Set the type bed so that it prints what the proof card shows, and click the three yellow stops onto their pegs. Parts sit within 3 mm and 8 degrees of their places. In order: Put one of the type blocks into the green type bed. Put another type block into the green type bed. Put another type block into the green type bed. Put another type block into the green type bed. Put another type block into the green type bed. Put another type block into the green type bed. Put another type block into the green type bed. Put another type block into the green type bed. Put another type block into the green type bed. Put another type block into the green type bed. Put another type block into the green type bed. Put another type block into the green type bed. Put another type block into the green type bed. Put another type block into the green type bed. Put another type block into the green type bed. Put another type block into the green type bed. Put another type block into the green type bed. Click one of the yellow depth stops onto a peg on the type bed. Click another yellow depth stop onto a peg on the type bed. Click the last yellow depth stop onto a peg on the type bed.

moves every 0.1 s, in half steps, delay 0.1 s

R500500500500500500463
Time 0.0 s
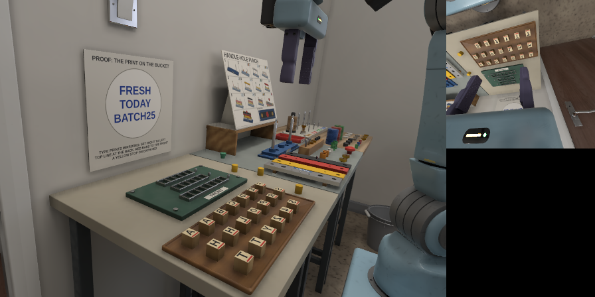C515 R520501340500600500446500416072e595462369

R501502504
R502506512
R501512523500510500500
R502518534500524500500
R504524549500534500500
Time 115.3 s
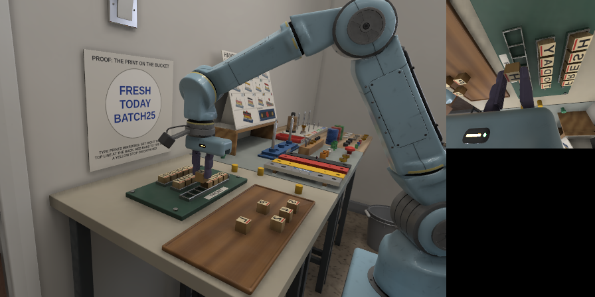C515 R487559403500600500416500554023e558475380

R499516508502502499500
R500512500
R500508500
hold
hold
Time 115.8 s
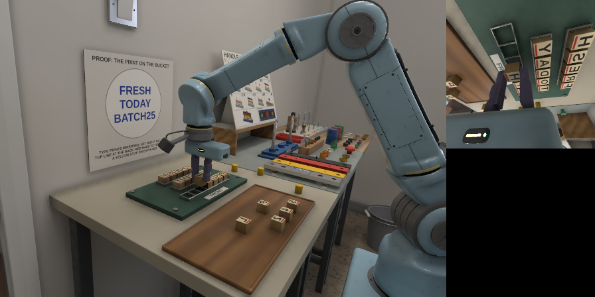C515 R487562405501600501416500555023e556477381

hold
R500506500
R502514499
R502520499498500501500
R499518498
R500516500
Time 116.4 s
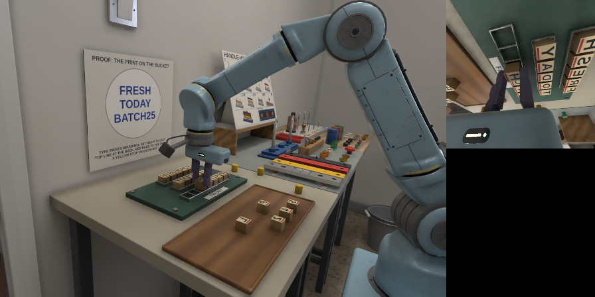C515 R487565405500600500416500555023e555477381

R500514500
R500508500
hold
hold
R500502500500500500512
hold
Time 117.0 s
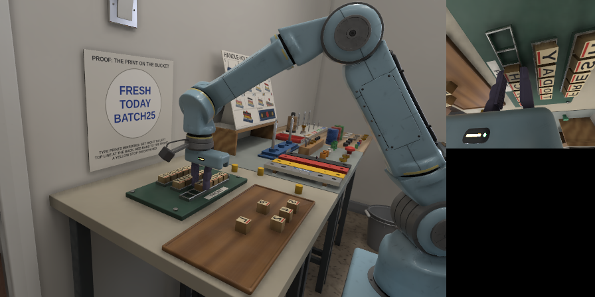C515 R487567405500600500416500555023e554478382

hold
hold
R500496500
R498494501
R497486503
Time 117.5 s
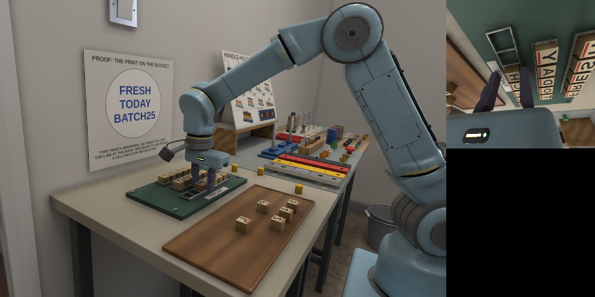C515 R487568405500600500416500555035e554478382

R498474501
R512468490
R533470471500498500500
R553478454
R565488444
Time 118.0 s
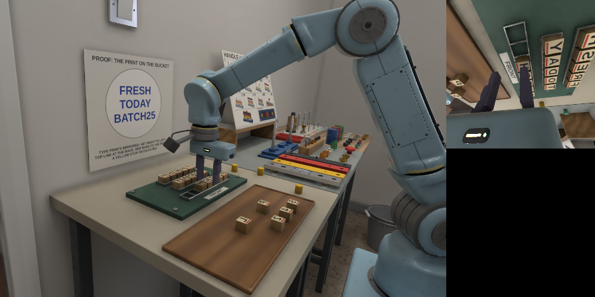C515 R491561401500600500416500554035e559475380

R572496439
R575498436
R576498438
R576498438
R572500439500498500500
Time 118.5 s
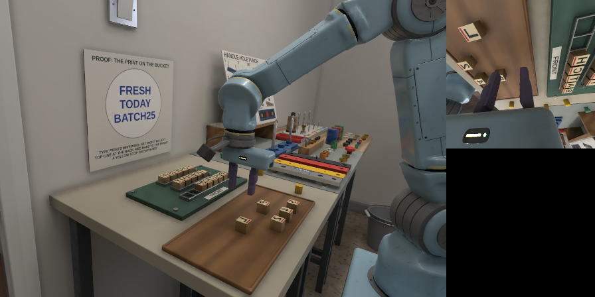C515 R509560386500600500416500554035e577466374

R568502442
R559504452
R543508465
R527512476
R511514488
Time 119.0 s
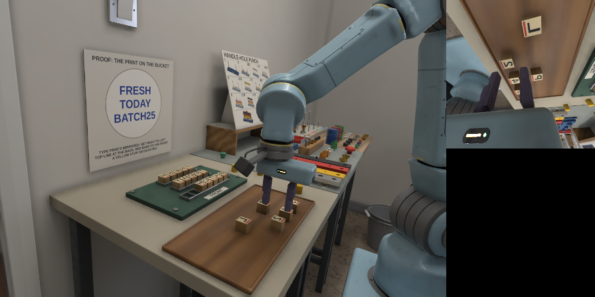C515 R526561373500600500415499553035e592463372

R502512499
R498508501
hold
R500502500
hold
hold
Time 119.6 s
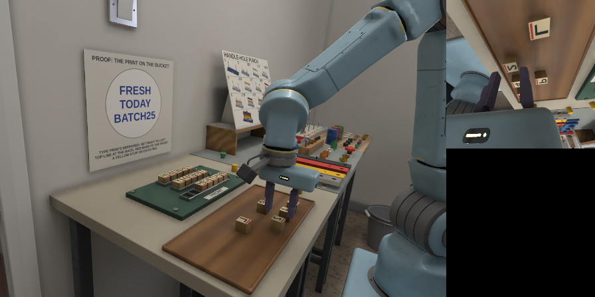C515 R527563371500600500415500553035e592463371

hold
R502508499
R503516497
R505522496
R504522499
R502518499
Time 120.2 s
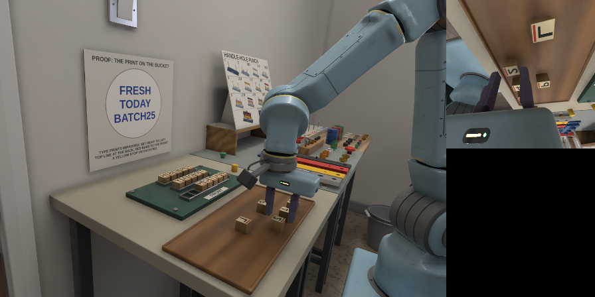C515 R528566371500600500415500553035e590463371

R502512499
hold
hold
R500500500500500500486
hold
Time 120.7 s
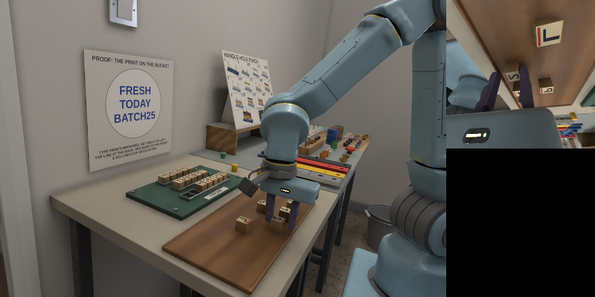C515 R528569370500600500415500553035e588463371

hold
hold
hold
hold
R500492500500500500497
R500482500
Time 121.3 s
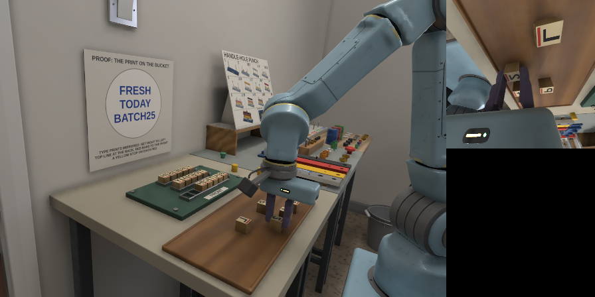C515 R528569370500600500415500553023e588463371

R497468503
R488458507
R466458522
R447466536
R431480546
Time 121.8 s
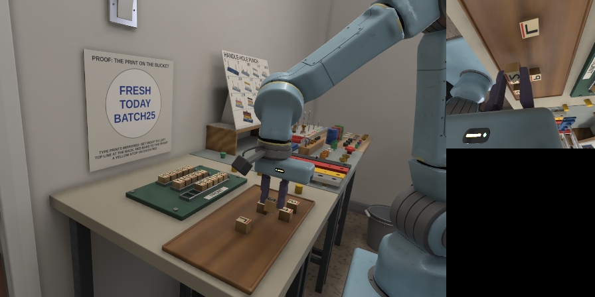C515 R523560374500600500415500553023e591463372

R422492550500502500500
R419500553
R422500553
R424500552
R422502550
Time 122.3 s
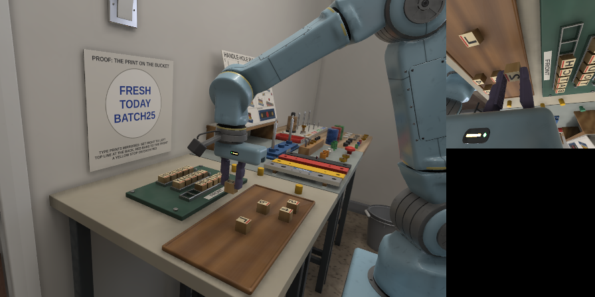C515 R502557388500600500416500554023e574467374

R426504548
R433506544
R448510535500502500500
R465514523
R482518512501500502500
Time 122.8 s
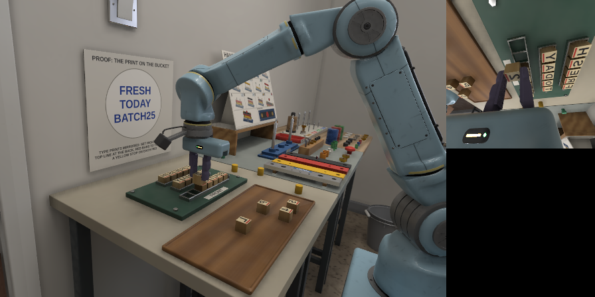C515 R486559398501600500416501554023e558476378

R494516505
R500510500
R500506500
hold
hold
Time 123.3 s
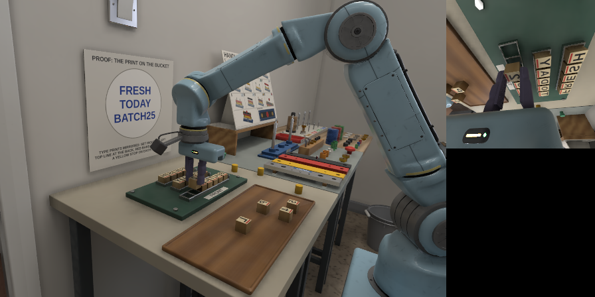C515 R484562400500600500416500554023e555478379

R500508500
R502516499
R500518500
R500516500
R500516500
R500514500
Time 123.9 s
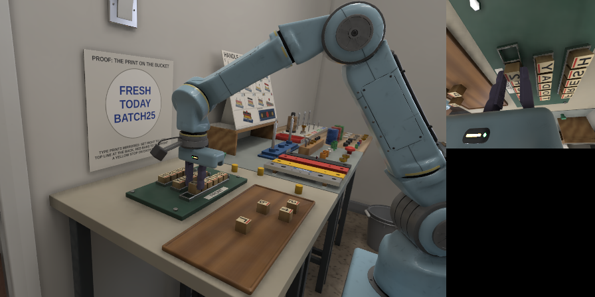C515 R484566400500600500416500554023e553478379

R500508500
hold
hold
R500502500499500498512
hold
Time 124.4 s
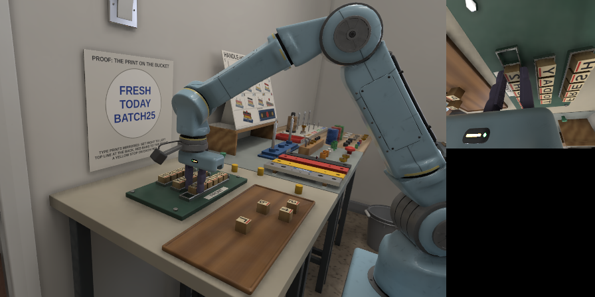C515 R484567400500600500416500554024e553479379

R500500500500500500500
hold
R500498500
R498494501
R498484501
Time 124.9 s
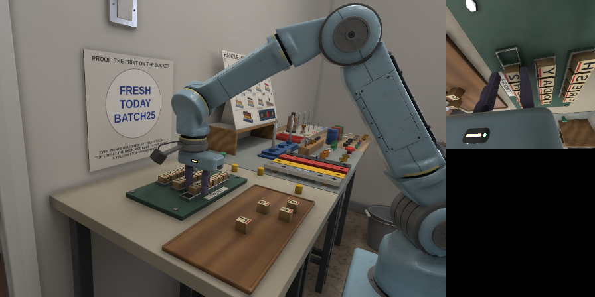C515 R484567400501600500416501554035e553479380

R500472500
R519468498
R546472493
R575480490
R592490487500498500500
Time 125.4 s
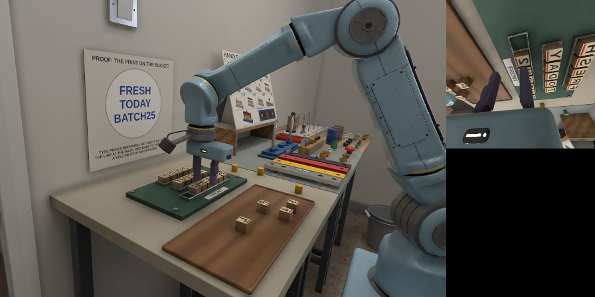C515 R490561399500600500416500554035e558475379

R602494486
R604498485
R603500483
R604500482
R601498485
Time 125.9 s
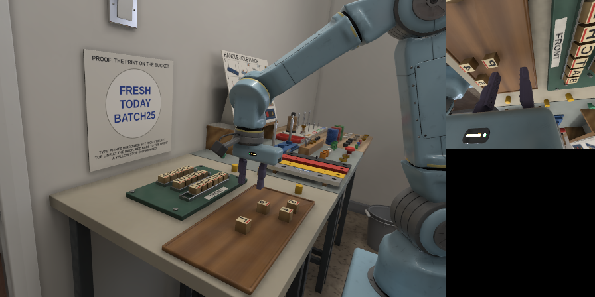C515 R518560395500600500415500553035e581465376

R595500487502500499500
R579504490
R562508491500498500500
R540510496
R517514499
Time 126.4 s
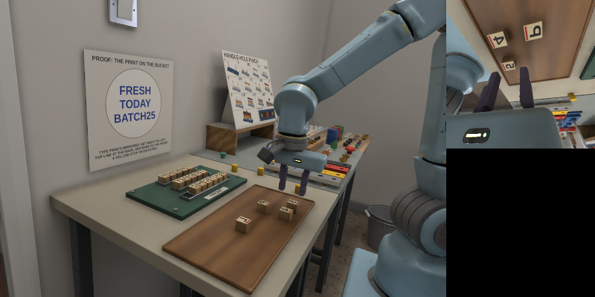C515 R539561392499600500415499553035e602462375

R503514500
R500510500
hold
hold
hold
R502508499
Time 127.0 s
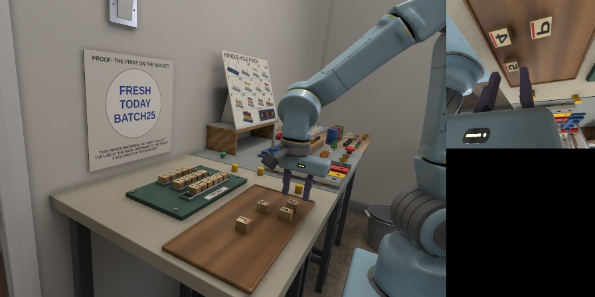C515 R540563392500600500415500553035e602461375

R502518499500502500500
R502522499
R502522499
R503518497
R502512499
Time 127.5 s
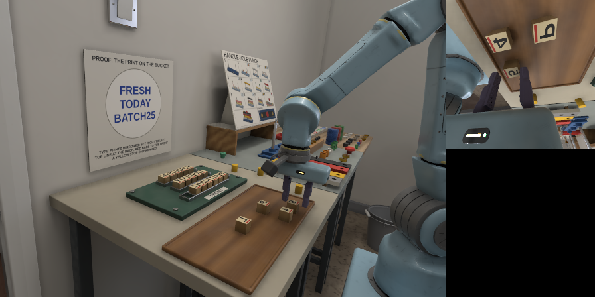C515 R541568391500600500415500553035e599462375

R502506499
hold
hold
R500498500500500500486
hold
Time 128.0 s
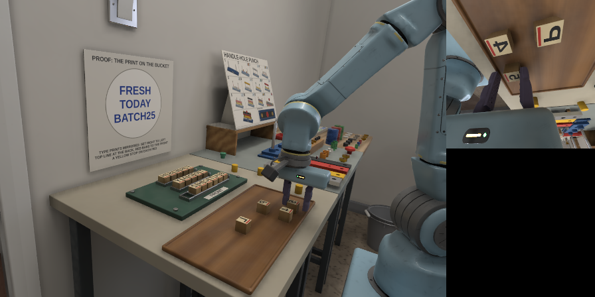C515 R541569391500600500415500553035e598462375

R500500500
hold
R500500500500500500496
hold
hold
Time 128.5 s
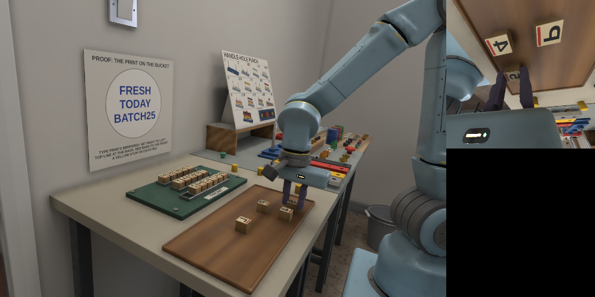C515 R541569391500600500415500553023e598462375

R500492500
R500480500
R493464501
R480456501
R453458502
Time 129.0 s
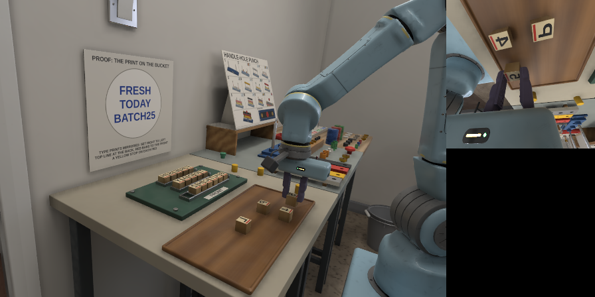C515 R540564391500600500416500554023e601462375

R424466505
R406484505
R399496505
R394500506
R393500508500502500500
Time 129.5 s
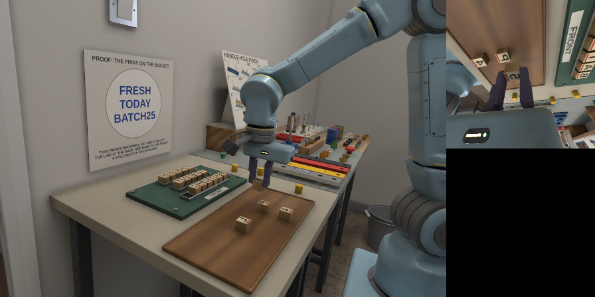C515 R520558392500600500416500554023e587464375

R394502506
R394502506
R400502507
R411504505
R429510504
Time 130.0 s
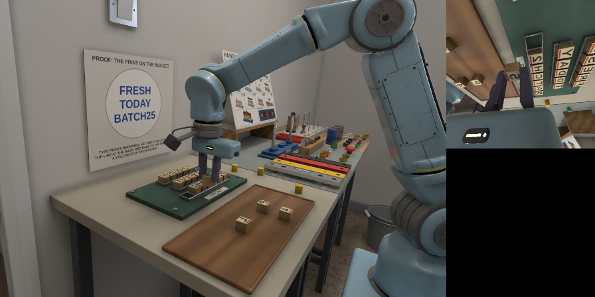C515 R490558394501600500416501554023e563472377

R448516503
R476518502
R493516501
R500510500
R500506500
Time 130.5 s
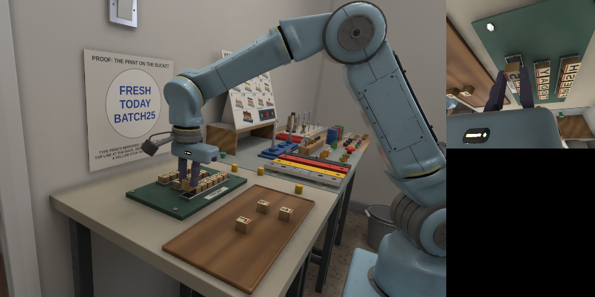C515 R480562395500600500416500554023e553479378

hold
hold
hold
R500508500
R500514500500498500500
R500518500
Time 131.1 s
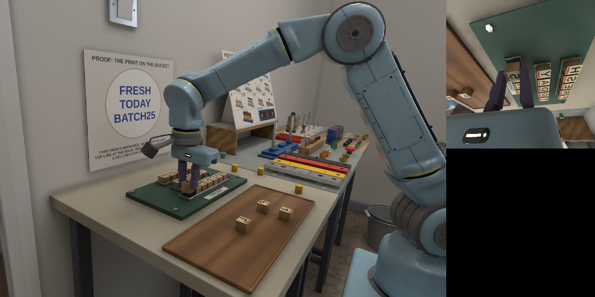C515 R480563395500600500416500554023e552479378

R500518500
R500516500
R500512500
R500508500
hold
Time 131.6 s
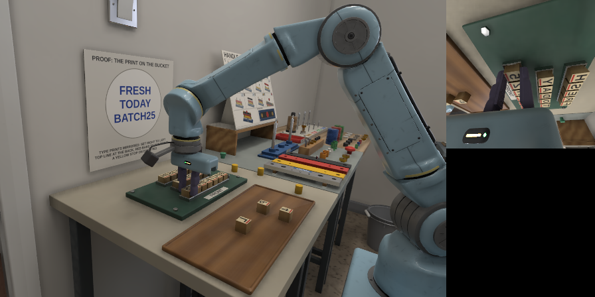C515 R480567395500600500416500554023e551480378

hold
R500502500500500500512
hold
hold
hold
R500498500
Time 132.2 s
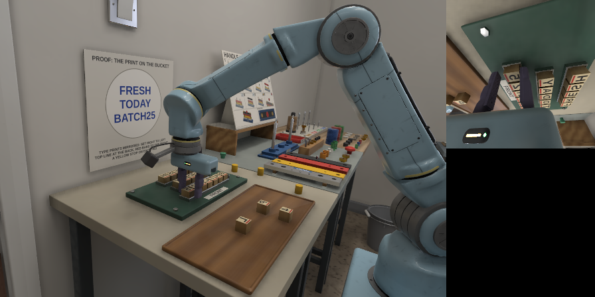C515 R480568395500600500416500554035e551480378

R498494501
R498484501
R500472503
R516468507500500500496
R542472517
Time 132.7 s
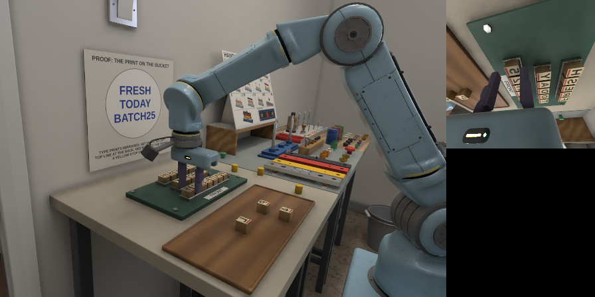C515 R480564395500600500416500554035e552479378

R570480526
R586488533
R594496537
R597498537
R594500537
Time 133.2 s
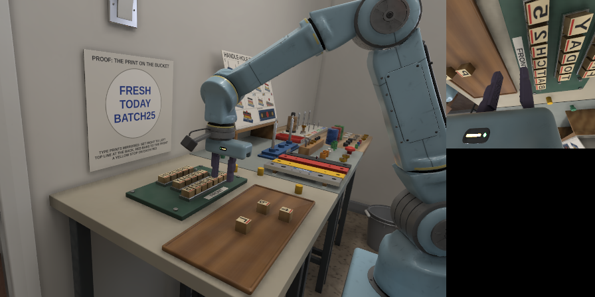C515 R502560403500600500416500554031e567471379

R594500537
R596498535499502498500
R595498534
R594500537
R597500537
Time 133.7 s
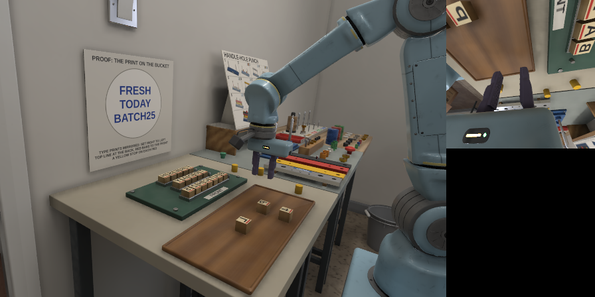C515 R527560413500600500416500554031e585464380

R593500535
R586502533
R572508529502502499500
R552516519
R531520513
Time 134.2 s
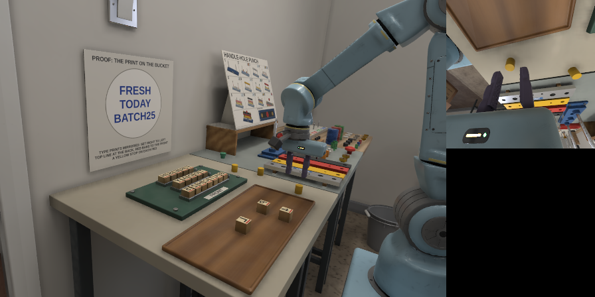C515 R549561421500600500416500554031e600462379

R512518505
R503514500
R500508500
R500504500
hold
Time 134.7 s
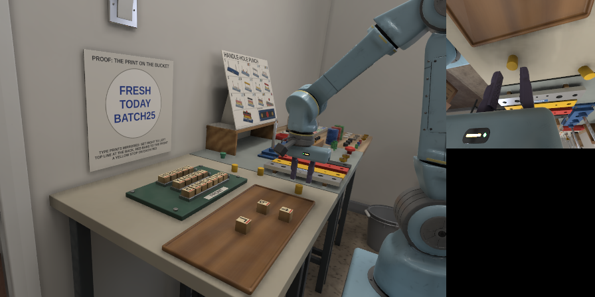C515 R553565422501600500416500555031e599462380

hold
hold
R500508497
R501516494
R502522496
R503522497
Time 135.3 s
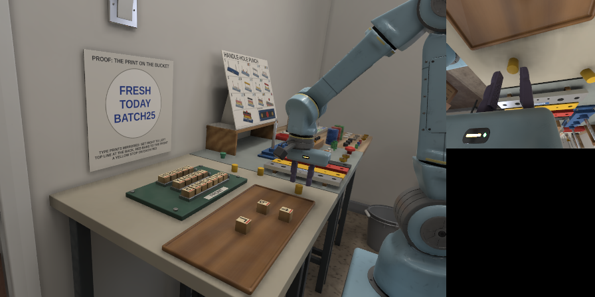C515 R553567421500600500416500555031e598462380

R503518497
R502510499
R502506499
hold
R500500500
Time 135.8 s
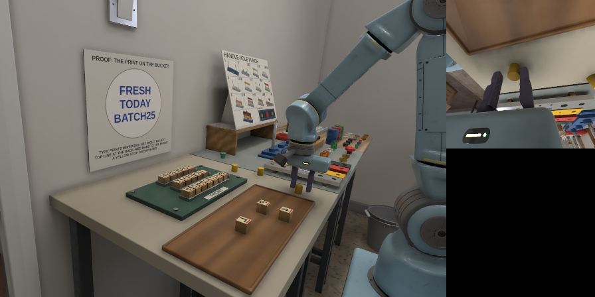C515 R553571421501600500416500555031e596463381

R500500500500498500487
R500500500
hold
hold
R500500500500500500497
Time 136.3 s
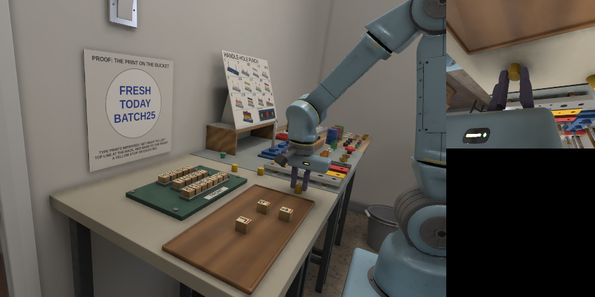C515 R553571421501600500416500554019e596463382

hold
R500500500500500500496
R500500500500502500508
hold
hold
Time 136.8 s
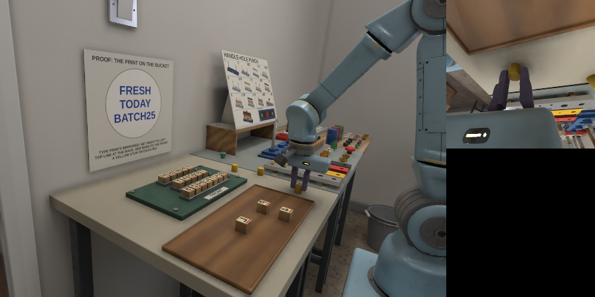C515 R553571421500600500416500555019e596463382

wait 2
R500490500
R500480500
R496464501
R487452503
R465448508
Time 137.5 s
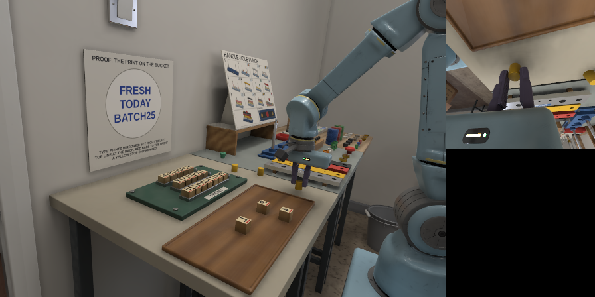C515 R553566421500600500416500555019e599462380

R442452514
R420470519
R405484523
R398498524
R400500523
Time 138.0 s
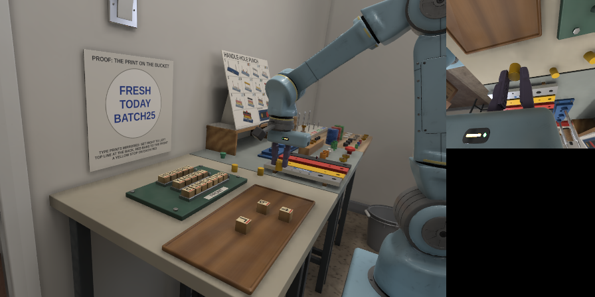C515 R536556425501600500416501555019e591463382

R404502522
R410502522
R423500519
R437502515
R459508510
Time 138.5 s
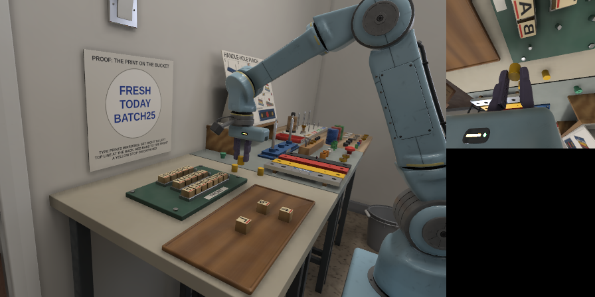C515 R511556431501600500416501555019e571470388

R478514505
R491512502
R498510501
R500508500
R500506500
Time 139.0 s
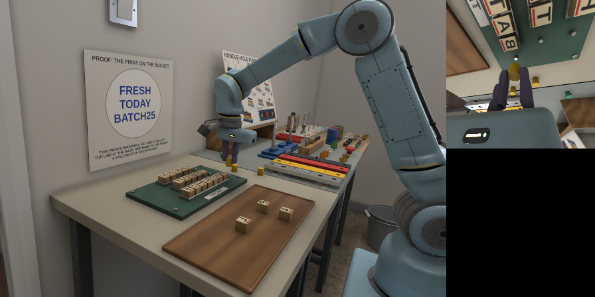C515 R505559433501600500416500555019e565473390

hold
hold
hold
R500510500
R500522500501498502500
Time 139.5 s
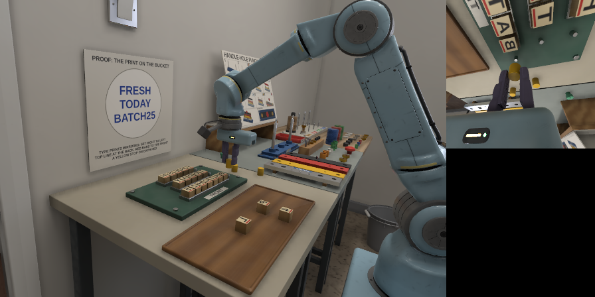C515 R505559433500600500416500555019e565473390

R500524500
R502520499500500500500
R500516500
R500512500
R500512500
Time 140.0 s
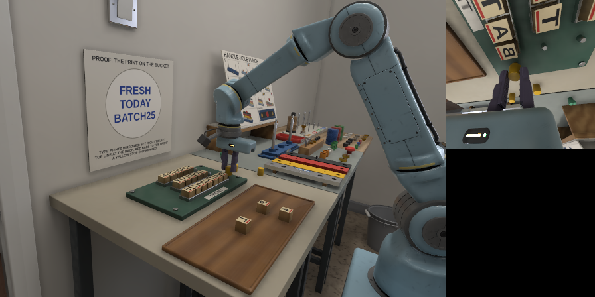C515 R505565432500600501416500554019e563474391

R500512500
hold
hold
hold
R500504500500500500490
R500508500
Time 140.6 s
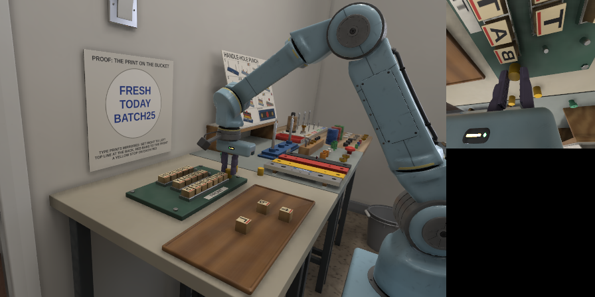C515 R505567432500600501416500554019e562475391

R500510500
R500512500
R500516500
R498520501
R500520500
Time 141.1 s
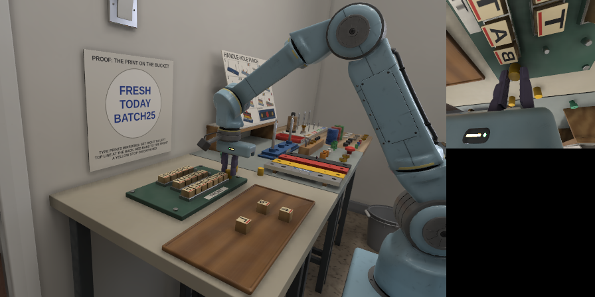C515 R505567432500600501416500554018e562475392

hold
R500516500
R500510500
R500502500
R500494500
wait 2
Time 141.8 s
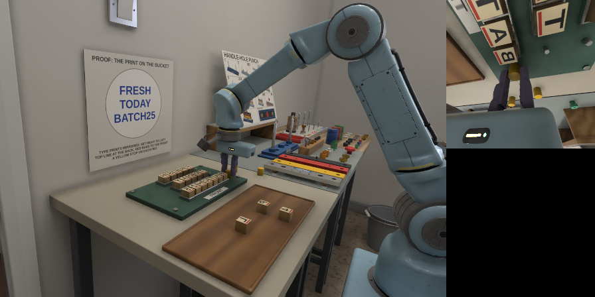C515 R505567432500600501416500554018e562475391

R500494500500500500513
hold
R500494500
hold
hold
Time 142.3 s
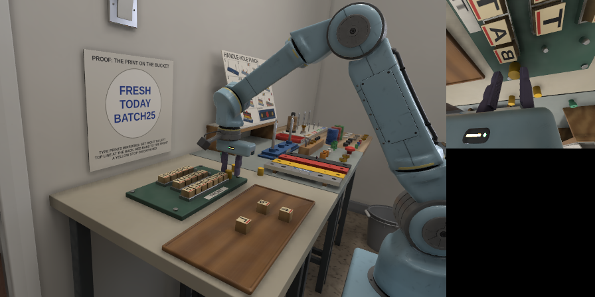C515 R505567433500600501416500554031e562475391

R498496501
R498490501
R500480503
R505472506
R525474521
R549480538
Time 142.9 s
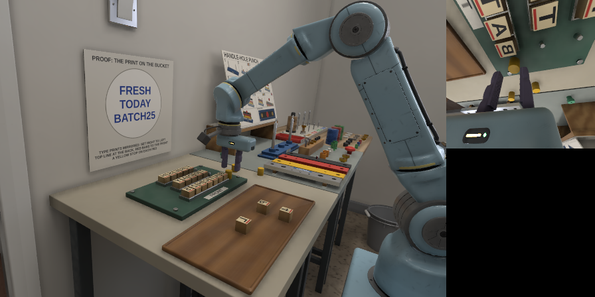C515 R505563433500600501416500554031e564474391

R566490552
R572496557
R572502557
R567506554
R553512542
